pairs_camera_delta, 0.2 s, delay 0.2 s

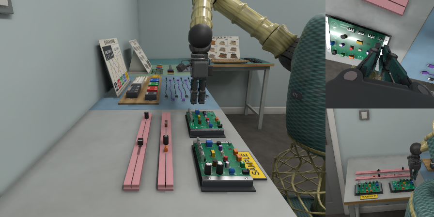R 134 -37 869, 1 95 32, 1 -32 95, 7. Camera 327, -1 -95 -32

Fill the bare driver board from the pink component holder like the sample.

position x=+71 y=+13 z=-2 rotation rx=+0.0 ry=+0.2 rz=-0.6 grip=-7
